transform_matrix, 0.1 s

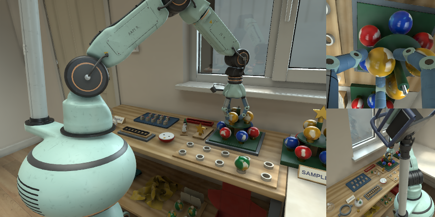R 448 -330 131, 1 0 -100, 92 -39 1, 47, tips 0 -31 147, 27 16 147, -28 16 147. Base. Camera -394 -516 450, 79 52 -32, 54 -84 -4
matrix: 0.389 0.921 0.010 0.448 0.921 -0.389 0.000 -0.330 0.004 0.009 -1.000 0.131; gripper: 0.047; thumb: 0.000 -0.031 0.147; index: 0.027 0.016 0.147; middle: -0.028 0.016 0.147
base: 0.000 0.000 0.000

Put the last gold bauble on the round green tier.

matrix: 0.391 0.920 0.010 0.448 0.920 -0.391 0.000 -0.330 0.004 0.009 -1.000 0.135; gripper: 0.056; thumb: 0.000 -0.037 0.147; index: 0.032 0.019 0.147; middle: -0.033 0.019 0.147
